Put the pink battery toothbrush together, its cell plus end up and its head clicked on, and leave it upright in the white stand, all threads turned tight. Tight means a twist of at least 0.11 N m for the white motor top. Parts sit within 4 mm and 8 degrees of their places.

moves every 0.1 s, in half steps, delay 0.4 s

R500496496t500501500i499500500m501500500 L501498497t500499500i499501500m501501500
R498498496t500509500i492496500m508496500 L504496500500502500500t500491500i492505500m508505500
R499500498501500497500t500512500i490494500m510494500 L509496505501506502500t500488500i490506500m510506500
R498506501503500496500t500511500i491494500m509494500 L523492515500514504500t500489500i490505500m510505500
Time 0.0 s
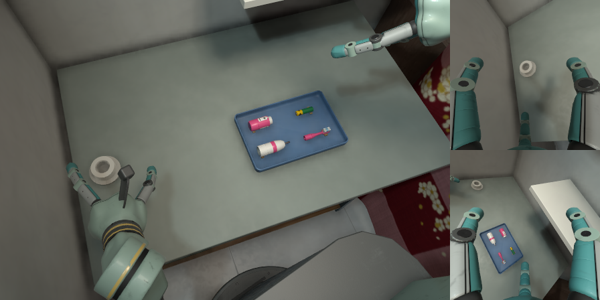C564 R560600357431560541554504584142t500418647i571541647m429541647e655608330 L453657303463562569588500547142t500582647i571459647m429459647e486680229

R499512503504498494500t500508499i491495499m509495499 L537492526497524508500t500492500i490505500m510505500
R498518505505498491500t500506500i491495500m509495500 L553488539496534511500t500494500i490506500m510505500
R499522507503496487500t500505500i491495500m509495500 L564486549495540513500t500495500i491506500m509506500e486486525
R497524508505496487500t500506500i490494500m510494500 L571484554495544513500t500495500i491506500m509506500e480484528
R496526506505496487500t500507500i490494500m510494500 L571486554496546515500t500493500i490506500m510506500
R496526506505496487500t500508500i490494500m510494500 L570486552497546517500t500492500i490505500m510506500
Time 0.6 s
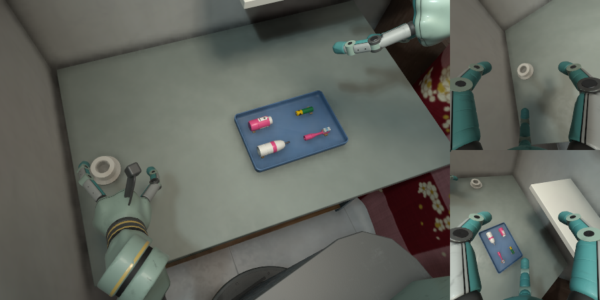C564 R560601357432561542554502584116t500433647i557533647m443533647e655608330 L457656306467562571592503539116t500567647i557467647m443467647e486680230

R498524505505496487500t500508500i496498500m504498500 L570488550497546517500t500491500i496502500m504502500
R498524505505496487500t500508500i496498500m504498500 L569488549498546519500t500492500i496502500m504502500
R498526505505496487500t500508500i497498500m503498500 L568490547500546518500t500492500i497502500m503502500
R496526506505496487500t500499500i499499500m501499500 L565490546501546520500t500497500i499500500m501500500
R496526506503496487500t500510499i482490496m518490496 L562492543501546520500t500490498i483510496m517510496
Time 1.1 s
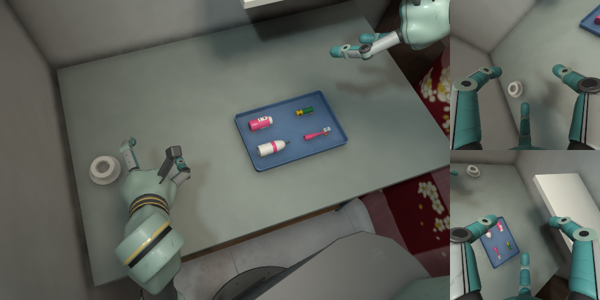C564 R559607360437566542551495586087t500444647i543525647m457525647e654608331 L472654318484562577599515509087t500557647i542476647m458476647e483676236

R496526506503496487500t500504500i499499500m501499500 L561492541502544521500t500496500i499501500m501501500
R498526505503496487500t500513498i487492497m513492497 L558494540502544521500t500486498i486508497m514508497
R497526504505496487500t500499500i507504501m493504501 L560494540504544522500t500501500i507496501m493496501
R497526504505494487500 L557496539504544522500
R497526504503494487500 L555498535506544521500t500506501
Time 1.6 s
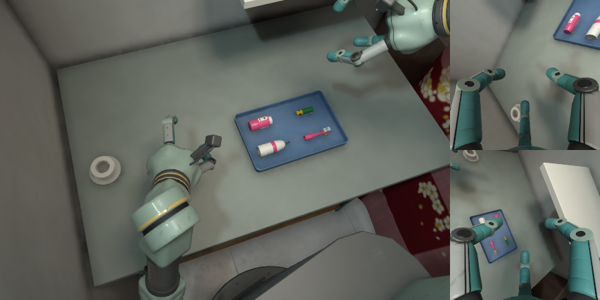C564 R559613362442570542548487587065t500454646i533519646m467519646e652608332 L487652328501561579593528477064t500545646i533481646m467481646e479672241

R497528504503494487500 L551498535506544521500
R497528504503494487500 L550498533507544523500
R496528502503494487500 L549498531507542523500
R496526502503494487500 L548500530507542523500
R498526501503494487500 L547500528507542523500
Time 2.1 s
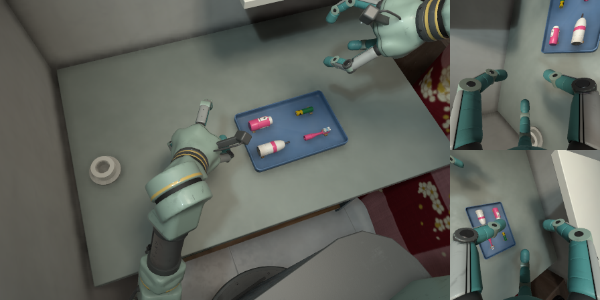C564 R559620363447575541543481588072t500455646i538522646m462522646e651609333 L499652337516561578576543451072t500544646i538478646m462478646e476668247

R498528501502494486500 L545502527510542524500
R498528501502494486500 L544502525510542524500
R496528502500494487500 L541504524512542523500
R496526502501494488500 L538504523512542523500
R498528501501492488500 L537506522512542525500e505482524
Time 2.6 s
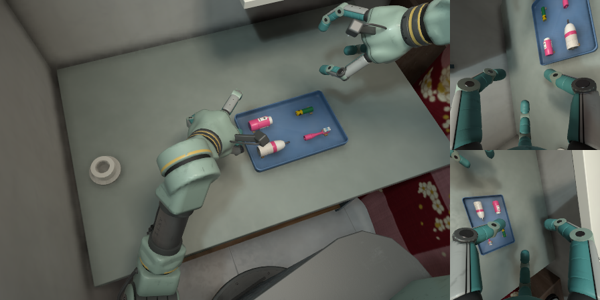C564 R559627364453579540536476590073t500455646i538522646m462522646e649610334 L511652344530561573546558433073t500545647i539478646m461478646e475663252

R498528501501492488500 L537506520512542525500e508482525
R498530501501492488500 L536508518512540525500
R498528501501494488500 L533508517512540525500
R498528501501492488500 L530510516514540524500
R497528499501492488500 L528510515514542524500
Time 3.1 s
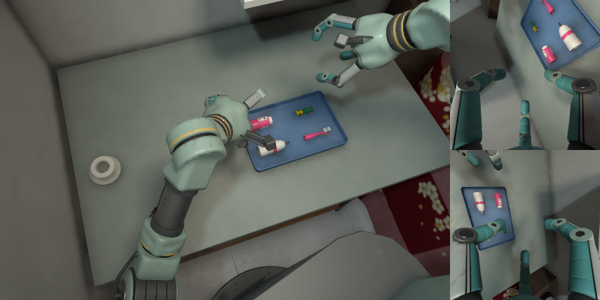C564 R558633365458582538530473591073t500455646i538522646m462522646e647611335 L519654349540562568517568429073t500545647i539478646m461478646e475659257

R497528499500492487500 L527510514513542522500
R497528499500492487500 L526510512514540524500
R498528501500492487500 L523510511516540523500
R498530501501492488500 L522512509516540523500
R497530499499492489500 L520512508516540523500
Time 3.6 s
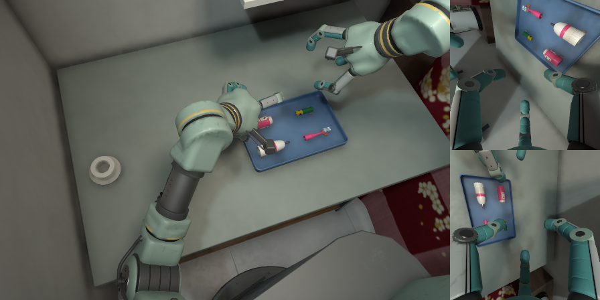C564 R558640366464586536522470593073t500455646i538522646m462522646e645612336 L526657354549564560480575437073t500545647i539478646m461478646e475655262

R497530499499492489500 L520512508516540523500
R497528499499492489500 L519514506516540523500
R500528500499490489500 L516514505518540522500e516486519
R500528500499490489500 L513514505518540522500e516486519
R500530500498490487500 L511516504518540522500e516486519
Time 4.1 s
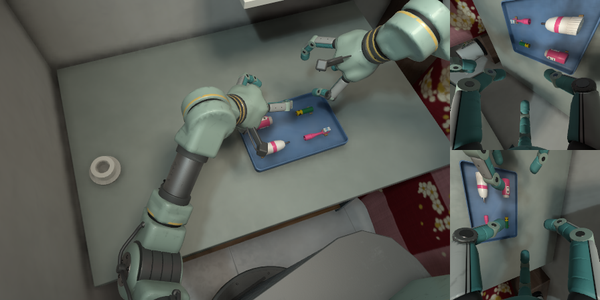C564 R558647367469589534514469594073t500455646i538522646m462522646e643613337 L531660356554566552451575455073t500545647i539478646m461478646e476651266

R497530499498492487500 L510516502518540522500e514484520
R497530499499492489500 L509516500518542522500
R498528501499492489500 L507516501518542522500
R500528500499490489500 L506516499518540522500
R500528500497490490500 L504516500515540522500
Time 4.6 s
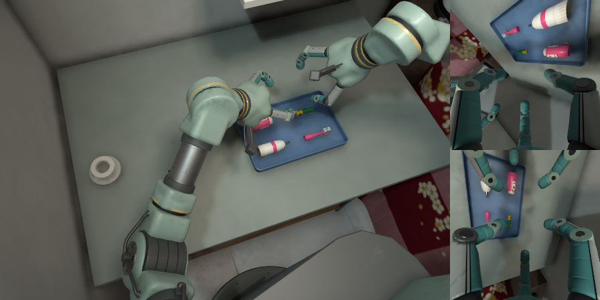C564 R558654367474592531505469595073t500455646i538522646m462522646e641615338 L534664358557569544430569482073t500545647i539478646m461478646e479648269

R500528500497490490500 L504518498515540522500
R500530500497490490500 L501516497517540521500
R500530500497490490500 L498518496518540522500
R501530502497490490500e484516504 L498516496518542522500
R501528502497490490500 L498516496518542522500
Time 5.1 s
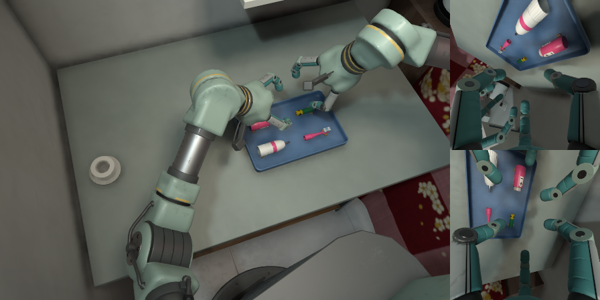C564 R558661368479594528496471595073t500455646i538522646m462522646e638616338 L536668358558573536419558512073t500545647i539478646m461478646e480645272

R501528502497490490500 L496516496517542521500
R501528502497490490500 L493516495515540522500
R501528502496490491500 L491516495515540522500
R501528502496492491500 L490516494515542522500
R501528502496492491500e485502505 L490516494515542522500
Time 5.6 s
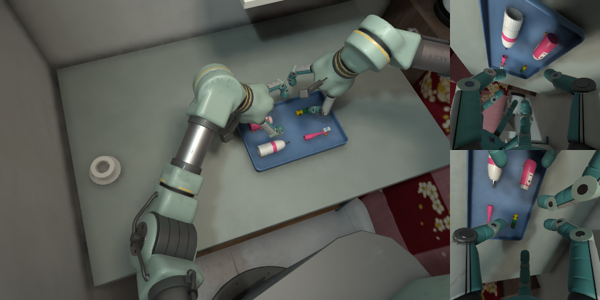C564 R558667368484595525488473595073t500455646i538522646m462522646e636619339 L536672358556578529419543540073t500545647i539478646m461478646e482642275

R501528502496490491500e486496507 L488516495515542522500
R501522502 L490512494511532517500
L493506495507520510500
hold
hold
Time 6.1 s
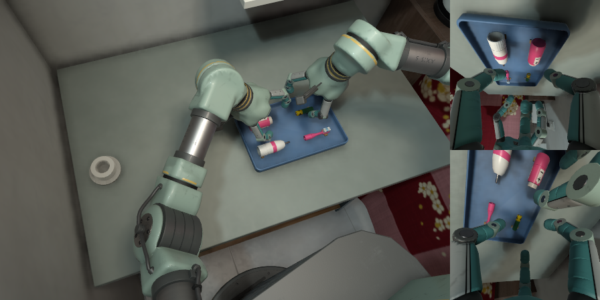C564 R559674369489597521479478595073t500455646i538522646m462522646e633619340 L534677357550584521431524569073t500545647i539478646m461478646e484639277

hold
hold
hold
R498496496 L500496496
R498494496 L499494494
hold
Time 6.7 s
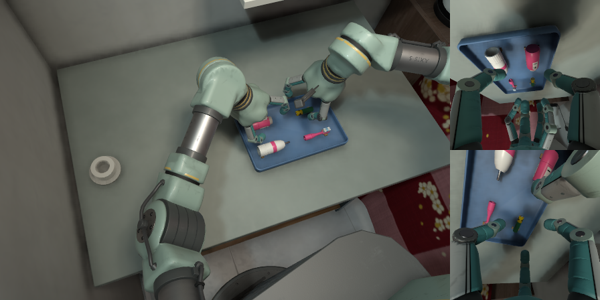C564 R559676370490598520477479595073t500455646i538522646m462522646e633619340 L533678357548585519437518575073t500545647i539478646m461478646e485638278

hold
R500496496
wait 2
R500506500498496496500 L496502496504514509500
R501516502497492495500 L490508494508526516500
R502526504496490491500 L486512494512538521500
R503526505496490493500e483500506 L484514495511542522500
R503526505496492493500e481498507 L484512495511540522500
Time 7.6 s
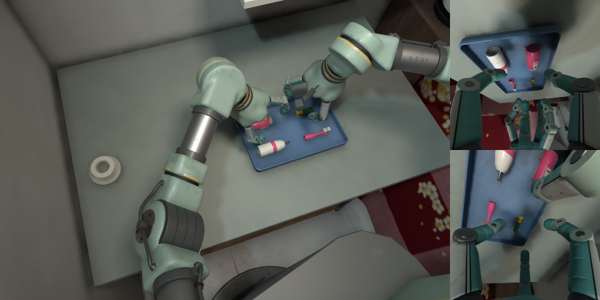C564 R559676370490598520477479595073t500455646i538522646m462522646e633619340 L533678356548585519437519575073t500545647i539478646m461478646e484638278

R502520504496492496500e486494507 L486510494510534520500
R501514502496494496500 L488506495507526514500
R500508500 L491504495504518509500
L496498496503510505500
hold
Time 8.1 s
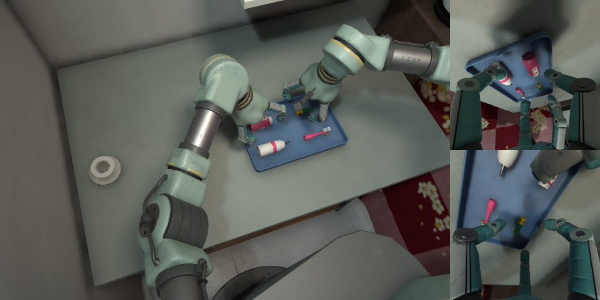C564 R560681371494598516470483594073t500455646i538522646m462522646e630619341 L530681356540591514457505590073t500545647i539478646m461478646e486635280

L500496496
hold
hold
hold
Li484509501m516509501
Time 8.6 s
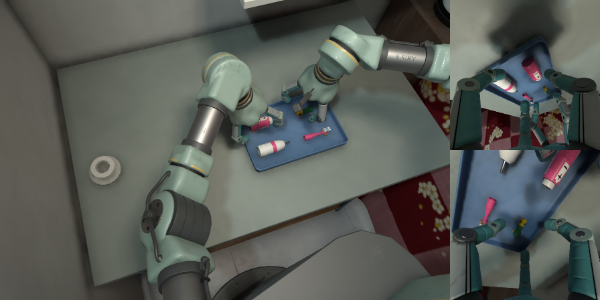C564 R560683371495599514467485593073t500455646i538522646m462522646e630619342 L528682356536592513467500594073t500545647i539478646m461478646e487635280

Li487508503m513508503
Li486508502m514508502
Li484509499m516509499
hold
Li491505498m509505498
hold
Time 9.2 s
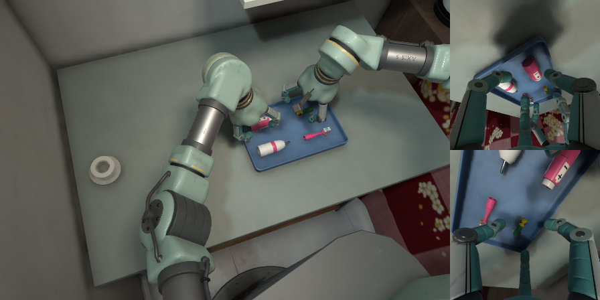C564 R560683371495599514467485593073t500455646i538522646m462522646e630619342 L528682356536592513467500594052t500545647i525486649m475486649e487635280

hold
hold
Rt500517501i484491501m516491501
Rt500517500i487492502m513492502
Ri486492502m514492502
Ri484491499m516491499
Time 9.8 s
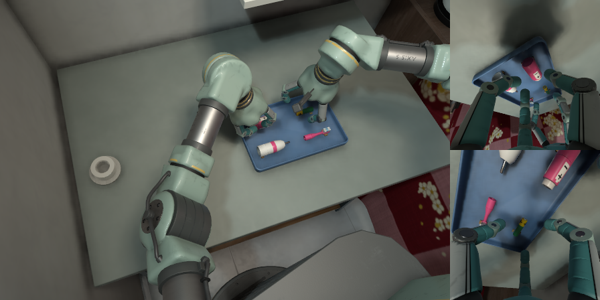C564 R560683371495599514467485593073t500455646i538522646m462522646e630619342 L528682356536592513467500594035t500545647i514492647m486492647e487635280

hold
Ri491495498m509495498
hold
hold
hold
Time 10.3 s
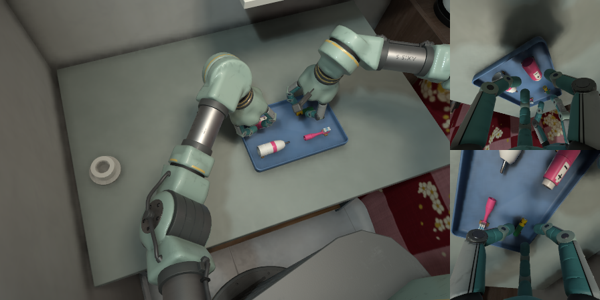C564 R560683371495599514467485593027t500471646i515509647m485509647e630619342 L528682356536592513467500594035t500545647i514492647m486492647e487635280

R499508503494500496500 L501504497
R496520511486498494500 L504512500
R494534514478498491500 L507524501
R493542517478498491500e447502515 L509534505
R495544512483500493500 L508542503
R498538505 L509544500
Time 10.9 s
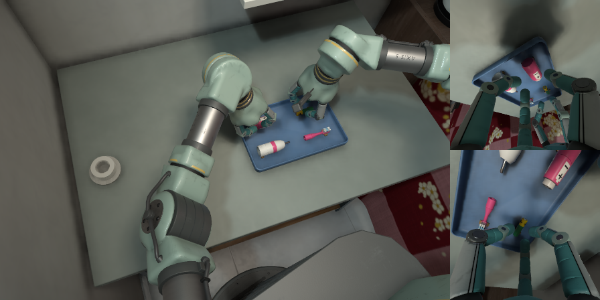C564 R560685372497599510467490594024t500472646i514508647m486508647e628619342 L529684356536592513467500594035t500545647i514492647m486492647e487635280

R501528497 L507536496
R500518496 L504522496
L501508497
hold
hold
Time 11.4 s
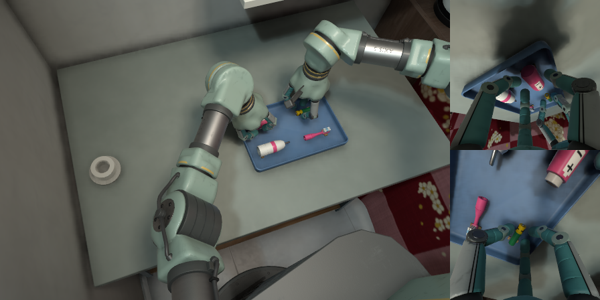C564 R559693374501600500466500594024t500472646i514508647m486508647e621620344 L530692357536592512467500594035t500545647i514492647m486492647e492637281

hold
Rt500504500i497498500m504498500 Lt500496500i497503500m504502500
Ri496498500 Lt500495500i496503500m505503500
Rt500505500m505498500 Lt500495500i496503500m505503500
R500500496t500505500i496498500m506497499 Lt500495500i495503500m505503500
Rt500505500i496498500m506497499 Lt500495500i495503500m505503500
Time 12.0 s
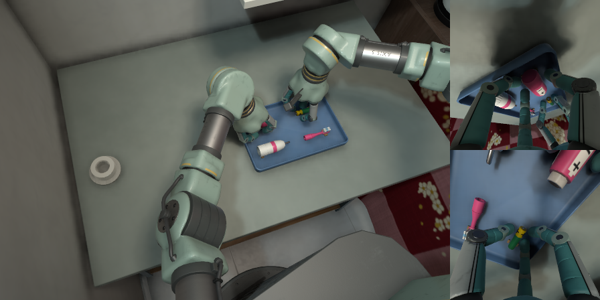C564 R559695374500600500466500594023t500472646i513507647m486507647e621621344 L530693357536592513467500594033t500544647i513492647m487492647e493637281

Rt500505500i496497500m506497499 Lt500495500i495503500m505503500
Rt500499500i495497500m501500500 Lt500497499i496502497m505503497
Rt500504498i496497497m504497497 Lt500491497i488507491m512507491
Rt500511495i489492492m511493492 Lt500484495i482511486m519511485
Rt500517493i483489486m518489487 Lt500483495i481511486m519511485
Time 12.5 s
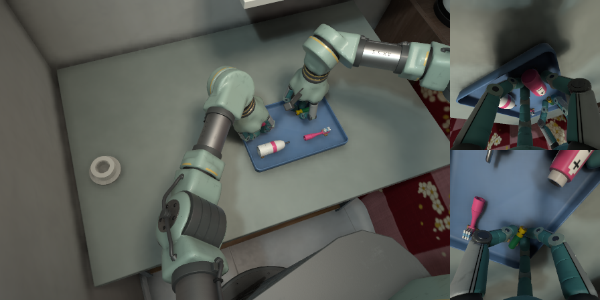C564 R559694374500600501466500594011t500478647i508505647m492505647e621621344 L531693357536592513467500594020t500537647i507496648m493496648e493637281

Rt500517492i482489486m519489486 L502496495t500483495i481510486m519511486
Rm518489487
Ri483489487
hold
Rt500516493
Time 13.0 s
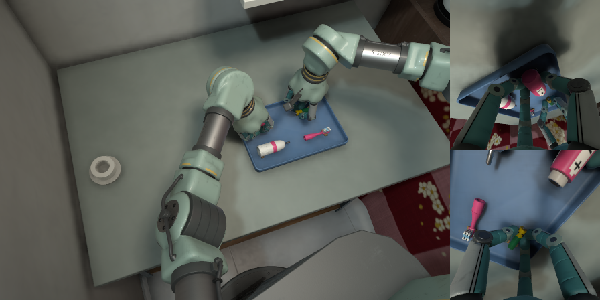C564 R559695374500600500466500594006t500480646i505504645m494504645e621621344 L531693357536592513467500594016t500536646i506497646m495497646e493637281

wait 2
R499492498 L498490496
R499486498 L498484496
R499474498499504503500 L500472496500496496500
R496462497499508507500 L502464495501494493500
R494452496498516514500 L503456492502488486500
R487446495498524519500 L505454491504484480500
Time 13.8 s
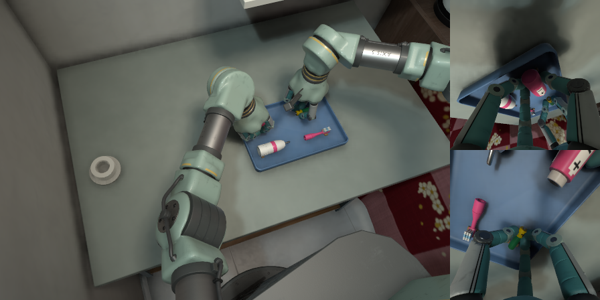C564 R559694374501600500466500594006t500480646i505504645m494503645e621621344 L531692357536592513467500594016t500536646i506497645m495497646e493637281

R483444497496532524500 L505454491503478474500
R480444496495536527500 L505456491504476471500
R477442498495538529500 L506458490503474470500
R474440497495540529500 L506460490503474470500
R470436497495540529500 L505458488502474468500
